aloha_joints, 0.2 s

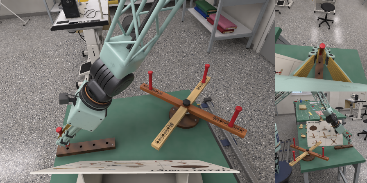R joints 29 53 96 -70 -17 49, 965 -412 89, 63 -4 -78, -6 -100 0, 12. Torso joints 153. Camera 718 -30 623, -5 -73 -68, -99 12 -5
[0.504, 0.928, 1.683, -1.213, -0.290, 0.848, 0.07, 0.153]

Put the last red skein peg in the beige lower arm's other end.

[0.523, 0.872, 1.788, -1.082, -0.311, 0.712, 0.04, 0.153]
